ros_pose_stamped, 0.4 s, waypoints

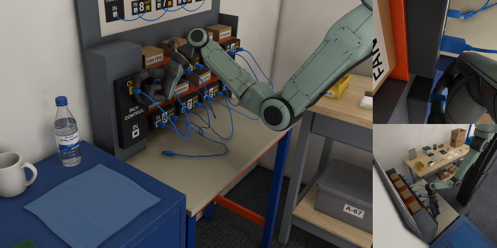R 665 242 269, 32 95 -6, -13 -1 -99, 1, tips 18 42 127, 24 69 132, 8 54 76, -14 51 67. Base. Camera -176 830 714, 63 -61 -48, -69 -72 2
pose: {position: {x: 0.6648, y: 0.2416, z: 0.2689}, orientation: {x: -0.709, y: 0.161, z: -0.072, w: 0.683}}
gripper: {position: 0.0005}
thumb: {thumb_x: 0.0181, thumb_y: 0.0419, thumb_z: 0.1274}
index: {index_x: 0.0241, index_y: 0.0692, index_z: 0.1318}
middle: {middle_x: 0.0083, middle_y: 0.0538, middle_z: 0.0760}
ring: {ring_x: -0.0137, ring_y: 0.0513, ring_z: 0.0674}
base: {forward: 0.0000, left: 0.0000, turn_left: 0.000}

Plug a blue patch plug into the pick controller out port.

pose: {position: {x: 0.6651, y: 0.2403, z: 0.2709}, orientation: {x: -0.708, y: 0.158, z: -0.075, w: 0.684}}
gripper: {position: 0.0000}
thumb: {thumb_x: 0.0231, thumb_y: 0.0479, thumb_z: 0.1254}
index: {index_x: 0.0261, index_y: 0.0622, index_z: 0.1258}
middle: {middle_x: 0.0083, middle_y: 0.0528, middle_z: 0.0820}
ring: {ring_x: -0.0137, ring_y: 0.0493, ring_z: 0.0724}
base: {forward: 0.0002, left: 0.0000, turn_left: 0.000}
